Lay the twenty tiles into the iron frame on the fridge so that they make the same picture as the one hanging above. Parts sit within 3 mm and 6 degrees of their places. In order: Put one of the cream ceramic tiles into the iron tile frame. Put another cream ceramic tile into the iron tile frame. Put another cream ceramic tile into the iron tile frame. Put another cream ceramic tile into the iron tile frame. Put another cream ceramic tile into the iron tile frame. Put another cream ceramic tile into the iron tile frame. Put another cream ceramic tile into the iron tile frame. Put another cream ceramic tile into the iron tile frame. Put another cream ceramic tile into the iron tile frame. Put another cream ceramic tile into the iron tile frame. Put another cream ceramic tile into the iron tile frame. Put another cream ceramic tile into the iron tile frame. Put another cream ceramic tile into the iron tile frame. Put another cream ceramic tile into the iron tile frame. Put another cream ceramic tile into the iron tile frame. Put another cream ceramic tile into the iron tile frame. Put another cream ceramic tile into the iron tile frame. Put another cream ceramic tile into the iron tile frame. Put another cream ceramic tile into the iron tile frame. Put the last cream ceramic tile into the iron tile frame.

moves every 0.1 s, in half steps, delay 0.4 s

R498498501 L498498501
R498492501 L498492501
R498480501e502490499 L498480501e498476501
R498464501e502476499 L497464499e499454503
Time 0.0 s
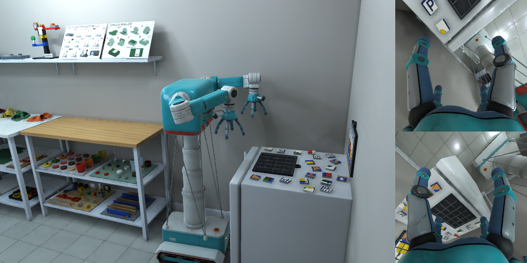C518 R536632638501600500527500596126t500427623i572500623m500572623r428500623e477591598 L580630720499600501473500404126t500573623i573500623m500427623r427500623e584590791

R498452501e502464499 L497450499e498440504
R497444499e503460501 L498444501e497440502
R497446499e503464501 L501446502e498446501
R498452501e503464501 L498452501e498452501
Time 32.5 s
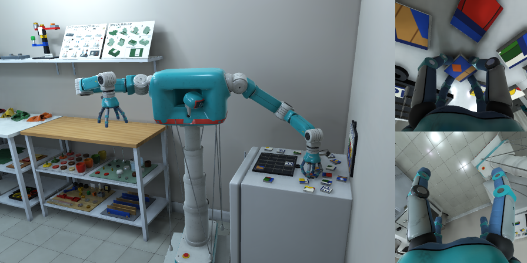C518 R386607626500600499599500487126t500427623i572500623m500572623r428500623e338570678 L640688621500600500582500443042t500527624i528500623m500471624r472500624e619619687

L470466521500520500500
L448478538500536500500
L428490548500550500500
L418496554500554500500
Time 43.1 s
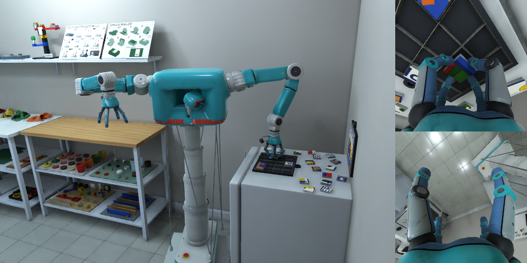C518 R386607626500600499599500487126t500427623i572500623m500572623r428500623e338570678 L603682676500600500407500536040t500525623i527500623m500472623r474500623e631564694

hold
L500500500
hold
hold
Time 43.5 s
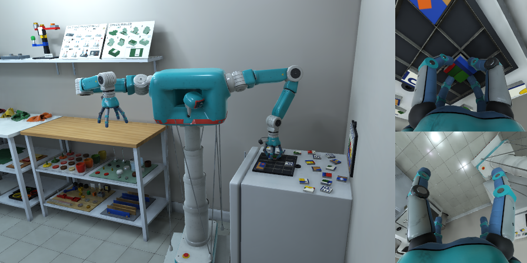C518 R386607626500600499599500487126t500427623i572500623m500572623r428500623e338570678 L602684677500600500407500536040t500525623i527500623m500472623r474500623e631567696

L501500502t500491497i488500496m500513496r512500496
Lt500497499i496500499m500504499r504500499
Lt500501500i501500500m500499500r499500500
Lt500502500i502500500m500498500r498500500
Lt500503500i503500500m500497500r497500500
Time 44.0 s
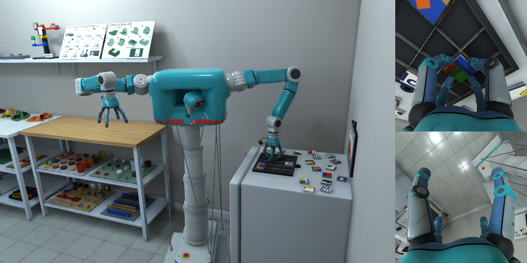C518 R386607626500600499599500487126t500427623i572500623m500572623r428500623e338570678 L602685676500600500407500536040t500525623i527500623m500472623r474500623e631569697

L500496500t500504500i504500500m500496500r496500500
L500486500t500507500i505500500m500495500r494500500
L503476500m500497500
L518476496499496498500e498462458
L537482489499492498500e495456425
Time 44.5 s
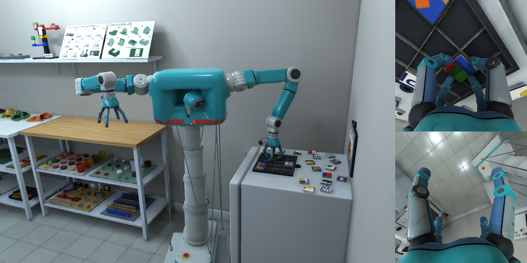C518 R386607626500600499599500487126t500427623i572500623m500572623r428500623e338570678 L602685677500600500407500536045t500528623i530500623m500469623r471500623e631569697

L567490478500486500500e489454407
L588496472501482502500
L583498476500482500500
L569496482500484500500
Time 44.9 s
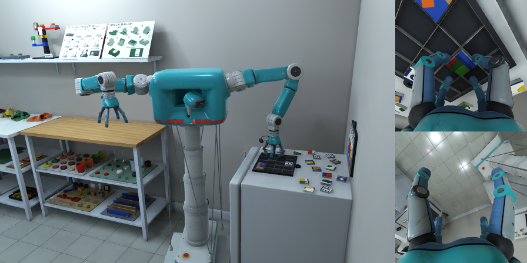C518 R386607626500600499599500487126t500427623i572500623m500572623r428500623e338570678 L603682676500600500406500535055t500534623i534500623m500466623r466500623e631563692

L560496486500488500500
L552496485500490500500
L539498488500492500500e502502503
L529498492500494500500e507504515
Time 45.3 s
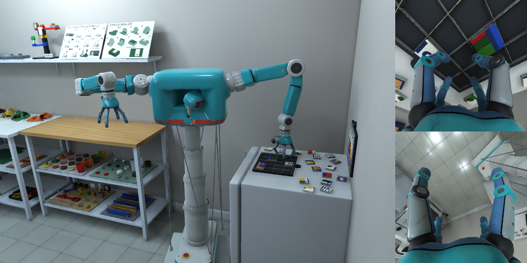C518 R386607626500600500599500487126t500427623i572500623m500572623r428500623e338570678 L619681671500600500403500524056t500535623i534500623m500465623r465500623e628556676

L526498495498494501500e508506517
L528500494500494500500e506508508
L528500491500494500500e505506504
L528498491500494500500
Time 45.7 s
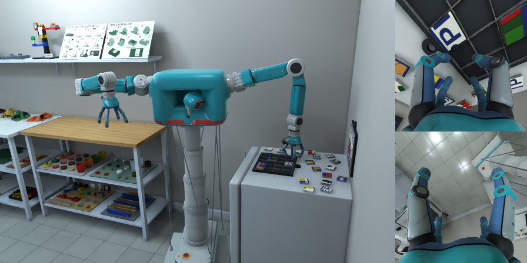C518 R386607626500600500599500487126t500427623i572500623m500572623r428500623e338570678 L630681668500600500401500516056t500535623i534500623m500465623r465500623e627555673

L528496491500494500500
L544496491500492500500
L565498482498488501500
L561500483498488501500
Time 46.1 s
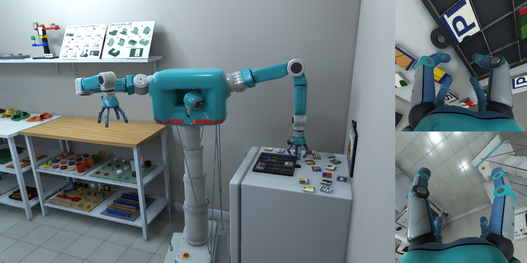C518 R386607626500600499599500487126t500427623i572500623m500572623r428500623e338570678 L636681667500600500401500511056t500535623i534500623m500465623r465500623e628556675

L541502488500490500500
L521500494
hold
L500498500
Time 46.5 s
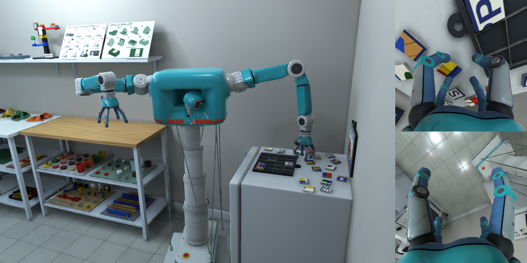C518 R386607626500600499599500487126t500427623i572500623m500572623r428500623e338570678 L646681664500600500400500505056t500535623i534500623m500465623r465500623e629558677

hold
hold
hold
hold
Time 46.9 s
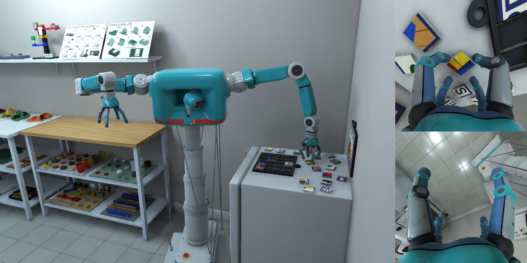C518 R386607626500600499599500487126t500427623i572500623m500572623r428500623e338570678 L652681662500600500400500500056t500535623i534500623m500465623r465500623e630561679

Le501504512
Le503508520
Le505512532
Le503512540
Le503516543
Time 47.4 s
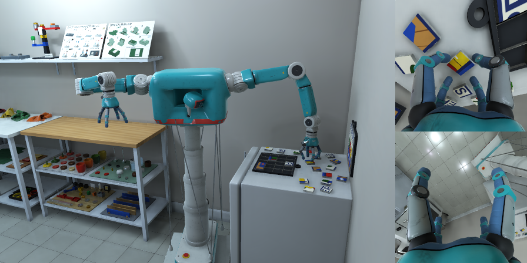C518 R386607626500600499599500487126t500427623i572500623m500572623r428500623e338570678 L652681662501600500400501501056t500535623i534500623m500465623r465500623e630561679

Le502522552
Le501532560
Le498536562
Le495546565
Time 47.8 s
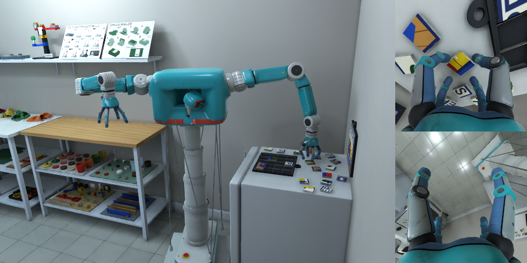C518 R386607626500600499599500487126t500427623i572500623m500572623r428500623e338570678 L652681662500600500400500500056t500535623i534500623m500465623r465500623e631563686

L500498500e488558570
Le485564565
Le480566559
L500498500e475574552
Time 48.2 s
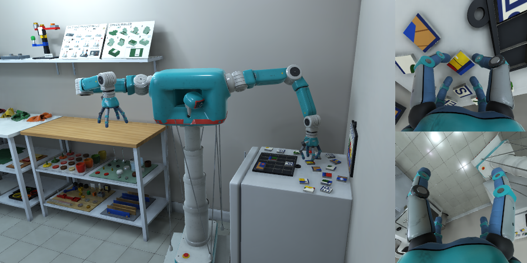C518 R386607626500600499599500487126t500427623i572500623m500572623r428500623e338570678 L652681662501600500400501500056t500535623i534500623m500465623r465500623e631568698

Le470580543
Le464584538
Le461586528
L498498501e456588519
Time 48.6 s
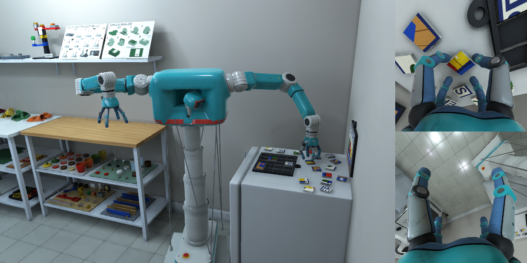C518 R386607626500600499599500487126t500427623i572500623m500572623r428500623e338570678 L652681662501600500400501500056t500535623i534500623m500465623r465500623e628581712

Le455588507
L501498502e452586497
Le451586485
Le461564482
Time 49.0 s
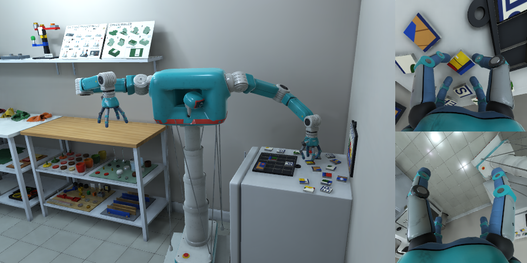C518 R386607626500600499599500487126t500427623i572500623m500572623r428500623e338570678 L652681662500600500400500500056t500535623i534500623m500465623r465500623e620599720

hold
L500498500
hold
hold
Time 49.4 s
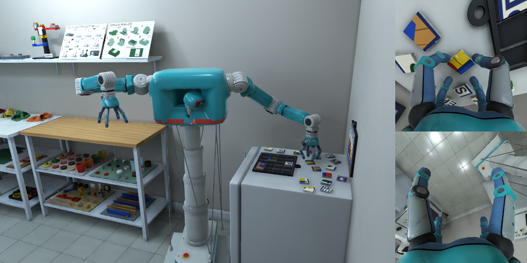C518 R386607626500600499599500487126t500427623i572500623m500572623r428500623e338570678 L652681662500600500400500500056t500535623i534500623m500465623r465500623e610618720

L501510502
L501520502501498502500
L501524502
L500520500
L498516501
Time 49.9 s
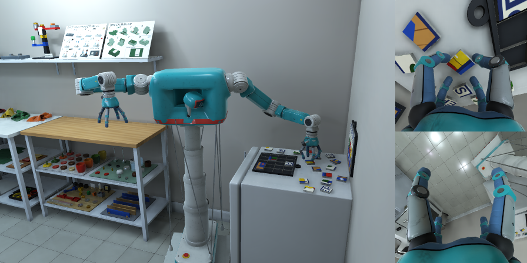C518 R386607626500600499599500487126t500427623i572500623m500572623r428500623e338570678 L652681662501600500400501501056t500535623i534500623m500465623r465500623e608621719

L500510500e494512495
L500504500
hold
hold
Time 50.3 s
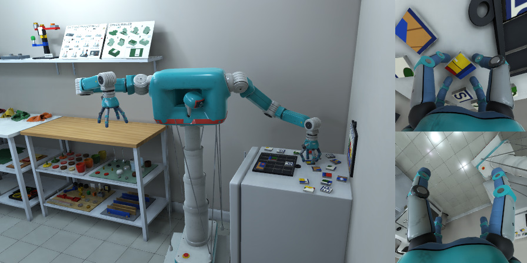C518 R386607626500600499599500487126t500427623i572500623m500572623r428500623e338570678 L652686662500600500400500500056t500535623i534500623m500465623r465500623e607623717

Lt500495500i496500500m500504500r505500500
Lt500494500i495500500m500505500
Lt500494500i495500500m500505500r505500500
Lt500494500i495500500m500505500r505500500
Lt500494500i495500500m500505500r505500500
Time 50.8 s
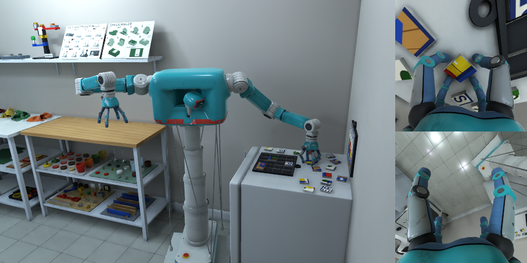C518 R386607626500600499599500487126t500427623i572500623m500572623r428500623e338570678 L652688662500600500400500500056t500535623i534500623m500465623r465500623e607624717

Lt500494500i495500500m500505500r505500500
Lt500500499i500500499m500500499r503500500
L500498500t500494498i493500498m500508498r507500498
L500486500t500490496i486500495m500514495r513500495
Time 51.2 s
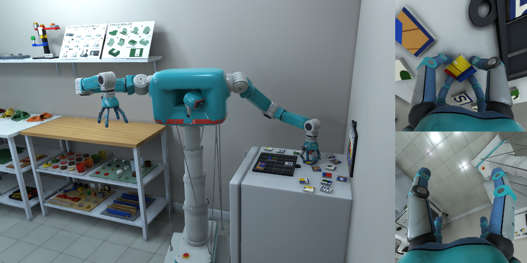C518 R386607626500600499599500487126t500427623i572500623m500572623r428500623e338570678 L652688662500600500400500500044t500528623i529500623m500470623r471500623e607624717

L497472500498498501500t500486495i482500493m500519493r517500493
L484464499498490501500
L465466497500480500500
L434480490500462500500e467524516
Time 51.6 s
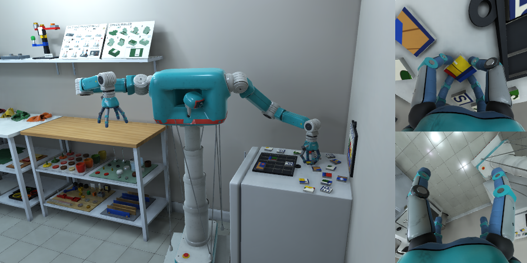C518 R386607626500600499599500487126t500427623i572500623m500572623r428500623e338570678 L652688662500600500400500500042t500526624i528500623m500471623r473500624e607624717

L409492487500448500500e450540514
L401496486501442502500
L399496485501440502500e458524515
L399498485500442500500e476504521
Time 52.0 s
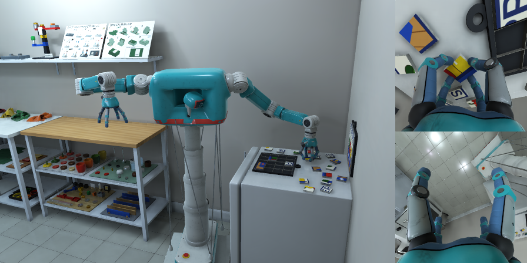C518 R386607626500600499599500487126t500427623i572500623m500572623r428500623e338570678 L648682662500600500400500492040t500525623i527500623m500472623r474500623e606623719

L399498487500442500500e487496523
L399498487500440503500e492496516
L401498486500440503500e495498506
L408498486501444502500e496502501
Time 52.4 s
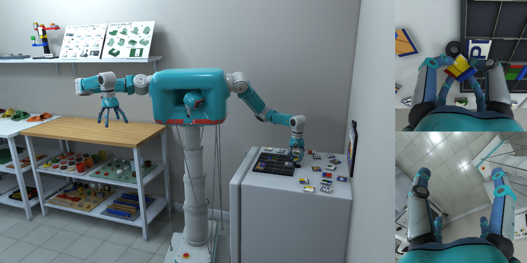C518 R386607626500600499599500487126t500427623i572500623m500572623r428500623e338570678 L628681658500600500412500453040t500525623i527500623m500472623r474500623e596630722

L417498488501450502500e495506496
L441498493498464501500e496506495
L465500497498478501500e499502498
L486502498e506496498
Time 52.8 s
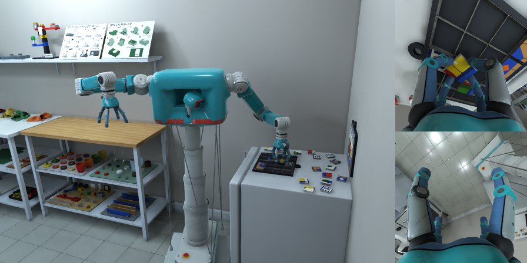C518 R386607626500600499599500487126t500427623i572500623m500572623r428500623e338570678 L606681655500600500439500420040t500525623i527500623m500472623r474500623e594630726

L497502500e512492499
Le509494498
hold
hold
